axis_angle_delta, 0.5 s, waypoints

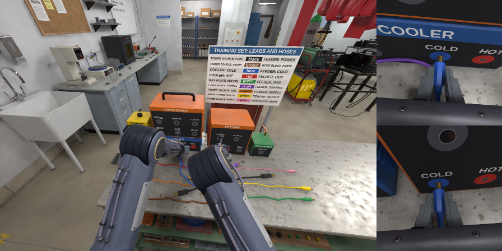R 666 -101 53, 71 0 -70, -1 -100 -1, 15. L 667 110 50, 69 -2 -72, -2 -100 0, 15. Base. Camera 59 9 690, 80 8 -59, 10 -100 0

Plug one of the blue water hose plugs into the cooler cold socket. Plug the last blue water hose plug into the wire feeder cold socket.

right position: 1.1 -0.1 0.0; rotation: -0.85 -0.46 -0.24 1.1; gripper: 0.0
left position: 1.1 0.0 0.1; rotation: 0.28 -0.92 0.28 0.4; gripper: 0.0
base: 0.0 0.0 0.0
